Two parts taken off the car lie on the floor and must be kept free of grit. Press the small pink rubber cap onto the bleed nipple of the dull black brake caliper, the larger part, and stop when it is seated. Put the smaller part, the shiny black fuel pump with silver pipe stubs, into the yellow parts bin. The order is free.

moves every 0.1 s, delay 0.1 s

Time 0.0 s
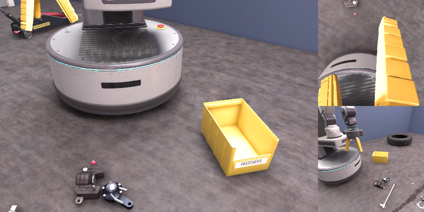C534 R429554421500600500401500483101e441439458

hold
R500502500
R500507500e500507500
R500511500e500512501
R500509500e500510501
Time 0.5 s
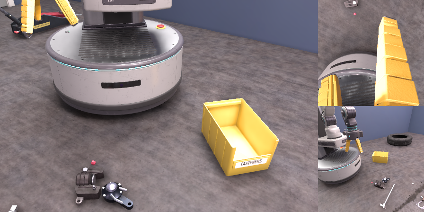C534 R429556421500600500401500483101e441440458

hold
hold
hold
R500501500
hold
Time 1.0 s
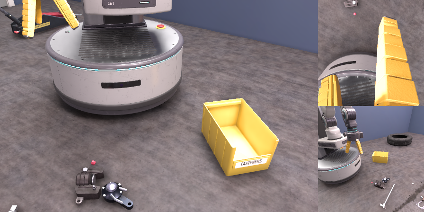C534 R429557421500600500401500483101e441442458

R501507499500502500492
R504522496500506500500
R508537492500509500480
R510547490500511500500
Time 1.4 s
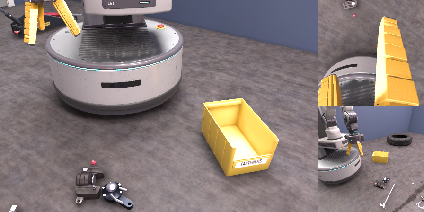C534 R430564420500600500401500489101e441445455

R511551490500513500468
R511552490500514500500
R511552490499514500468
R511552490499513500500
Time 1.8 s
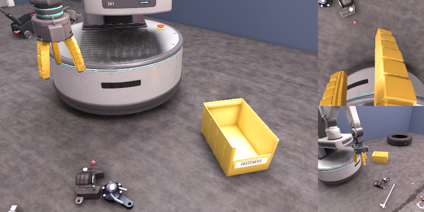C534 R435586416500600501400500508076e441461442

R511552489499513500472
R511552489499514500500
R511552490499514500477
R511552490499513500500
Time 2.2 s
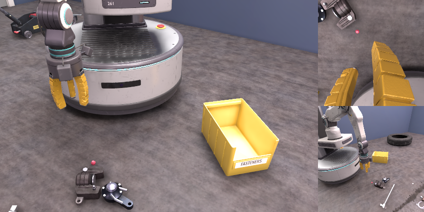C534 R440612411500600500405500531038e444487430

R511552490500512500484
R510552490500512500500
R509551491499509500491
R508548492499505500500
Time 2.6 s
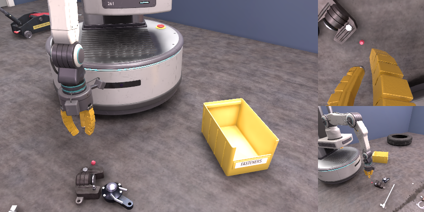C534 R444632407500600501411500546022e447505428

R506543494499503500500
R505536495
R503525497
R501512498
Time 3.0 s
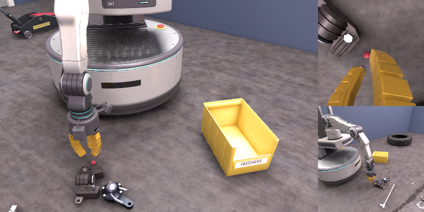C534 R447650404500600501413500549022e450528431

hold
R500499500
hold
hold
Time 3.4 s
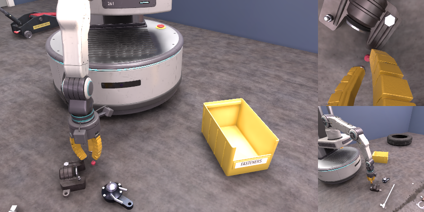C534 R447651404500600500413500549022e450529431

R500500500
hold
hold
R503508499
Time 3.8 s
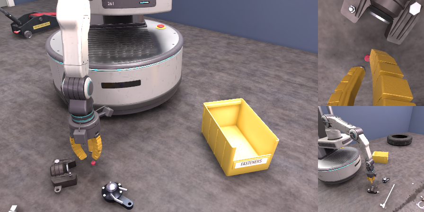C534 R447651404500600500413500549022e450529431

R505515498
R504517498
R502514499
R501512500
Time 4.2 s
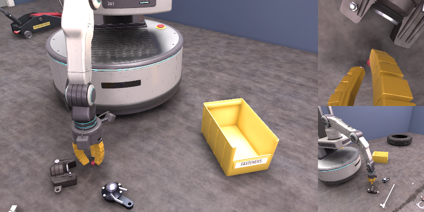C534 R448657403500600500413500549022e451535433

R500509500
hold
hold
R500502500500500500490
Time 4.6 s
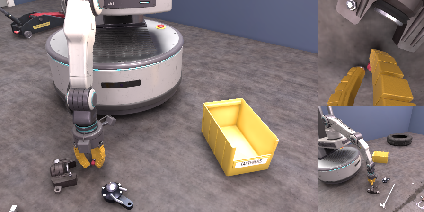C534 R449659404500600500413500549022e452540435

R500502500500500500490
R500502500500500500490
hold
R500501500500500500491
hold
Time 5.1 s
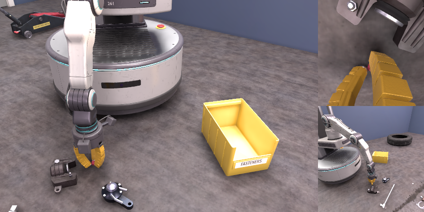C534 R449659403500600500413500549015e452540435

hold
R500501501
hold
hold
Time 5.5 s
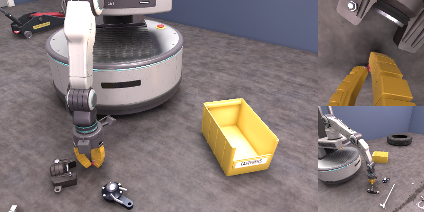C534 R449659403500600500413500549011e452540435

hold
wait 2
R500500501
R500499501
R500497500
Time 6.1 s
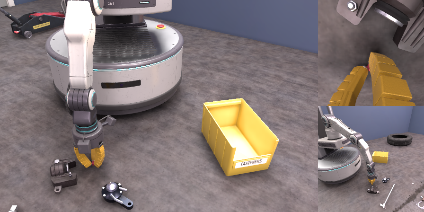C534 R449659404500600500413500549011e452540435

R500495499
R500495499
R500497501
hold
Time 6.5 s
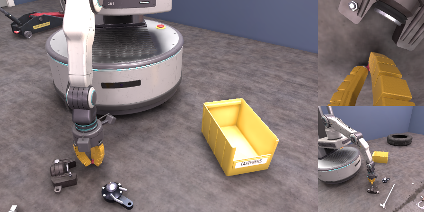C534 R449658404500600500413500549011e451537434

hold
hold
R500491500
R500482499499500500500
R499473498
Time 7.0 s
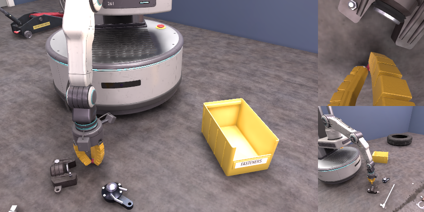C534 R449655403500600500413500549011e451533432

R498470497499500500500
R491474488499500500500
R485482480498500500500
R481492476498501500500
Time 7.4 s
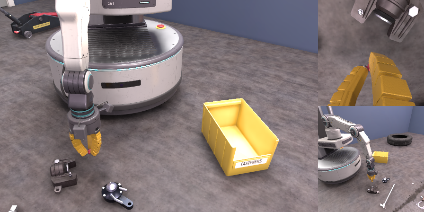C534 R446644400500600498413501549011e449522429

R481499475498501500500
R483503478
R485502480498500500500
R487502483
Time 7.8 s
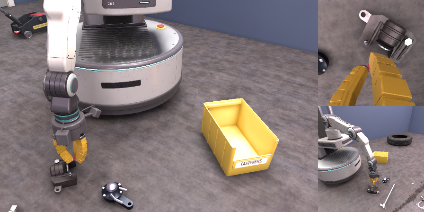C534 R439643390499600495413502550011e445529432

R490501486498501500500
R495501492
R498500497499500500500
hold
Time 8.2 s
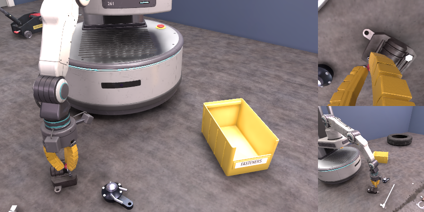C534 R435644385499600494414502550011e444534433

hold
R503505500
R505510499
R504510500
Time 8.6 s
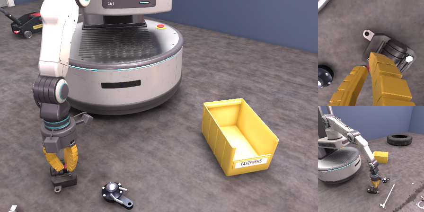C534 R435644385499600493413502550011e444535434

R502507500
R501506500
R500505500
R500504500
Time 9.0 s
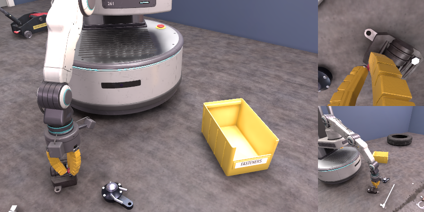C534 R437648385499600493413502550011e445541436

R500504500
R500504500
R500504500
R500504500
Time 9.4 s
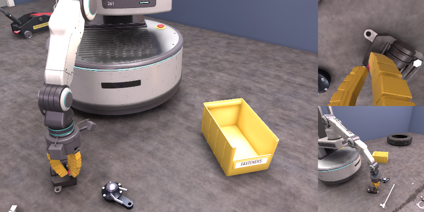C534 R437650385499600493413502550011e446546438

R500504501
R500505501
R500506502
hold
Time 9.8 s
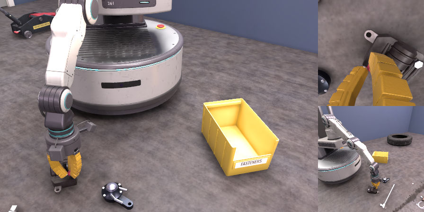C534 R437651385499600493413502550011e446548440

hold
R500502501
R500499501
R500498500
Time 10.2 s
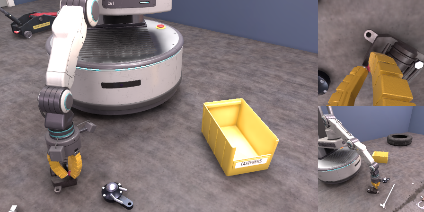C534 R437651385499600493413502550011e446549440

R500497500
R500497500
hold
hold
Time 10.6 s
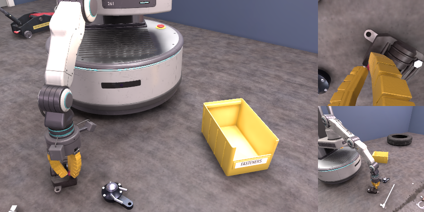C534 R437650385499600493413502550010e446545438

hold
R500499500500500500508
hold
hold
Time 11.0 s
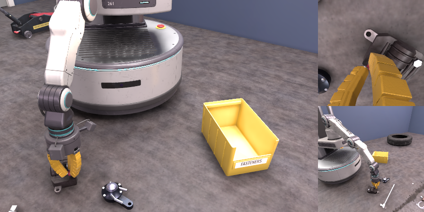C534 R437650385499600493413502550009e446545438

hold
hold
hold
R500494500500498500514
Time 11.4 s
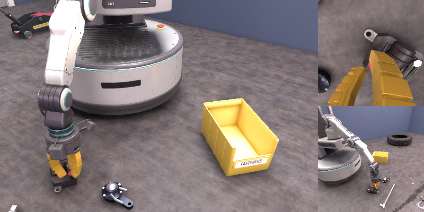C534 R437650385499600493413502550018e446544438

R500483500500496500500
R504475499499491501523
R513476498497484502500
R521484495495479502524
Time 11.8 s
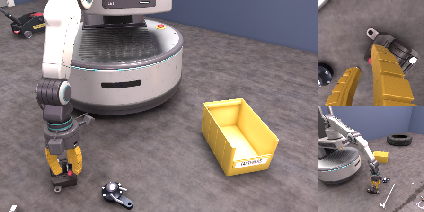C534 R437644384499600492410502544041e445533433

R526494491494478503500
R529501490494477503516
R530503490493477503500
R529504490493478504500
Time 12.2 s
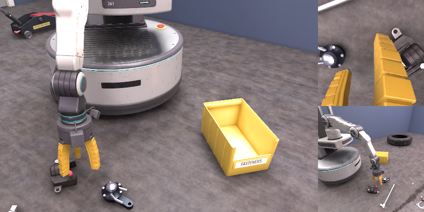C534 R449640381499598482400500508075e454526430

R529504490493478504500
R529503490493479504500
R527502491493481504500
R523502492494484503500
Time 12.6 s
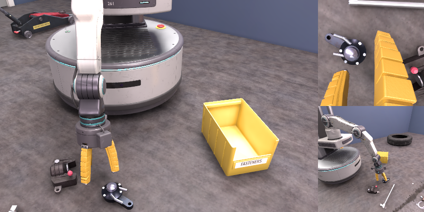C534 R461642376501596472403494476075e461528430

R520502494495486503500
R514501495497490502500
R506500498
R502500500
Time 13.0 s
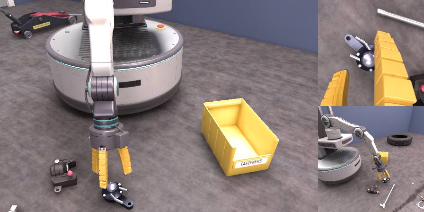C534 R468642374502594467409488460075e464529431

hold
hold
R501511499498500500500
R501523498
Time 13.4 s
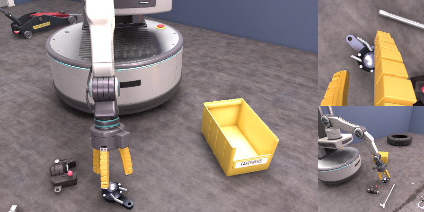C534 R468642374502594466409488460075e464529431

R500528500499500500500
R500524499
R500520500
R500514500
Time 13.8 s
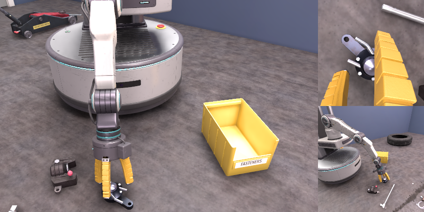C534 R469654373503594465409487460075e464547438

R500507500
R500502500
hold
R500500500499500500470
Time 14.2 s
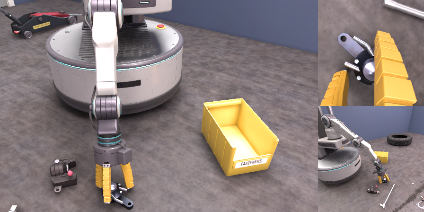C534 R469656374503594465409487460075e464551441

hold
hold
hold
hold
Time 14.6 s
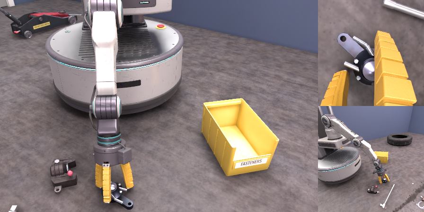C534 R468656374503593464409487460075e464551440

hold
hold
hold
hold
